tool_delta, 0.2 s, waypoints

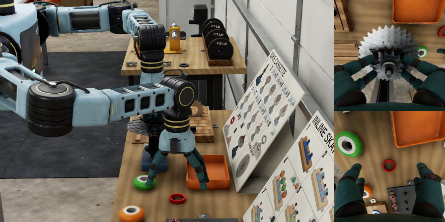R 15 624 1199, 0 100 0, 98 0 -18, 112, tips 18 -66 131, 19 66 131, -19 66 131, -19 -66 131. L -45 543 1407, 0 100 0, -1 0 -100, 51, tips 18 33 117, 19 -34 117, -19 -33 116, -19 33 116. Base. Camera 682, -1 35 94, 100 2 0

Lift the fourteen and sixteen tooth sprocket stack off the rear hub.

R500500500t500500501i500500500m500500500r500500500 L500500502500500500480t500494495i500506495m500504497r500495496 B500500500
